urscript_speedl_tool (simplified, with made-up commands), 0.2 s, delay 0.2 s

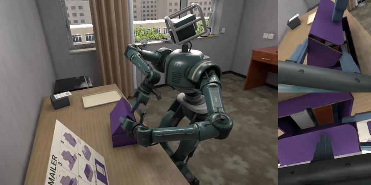R -53 479 779, -53 84 -12, 21 -1 -98, 0. L -78 507 710, -40 29 87, 77 62 16, 64. Base. Camera 1437, -2 43 90, 100 4 0

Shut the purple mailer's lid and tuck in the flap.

right: speedl(in_tool([-0.029, -0.001, 0.031, -0.01, -0.20, -0.01]), a=5)
right: rq_move(255)
left: speedl(in_tool([0.000, 0.000, 0.000, 0.00, 0.00, 0.00]), a=5)
left: rq_move(128)
set_base([0.000, 0.000, 0.00])
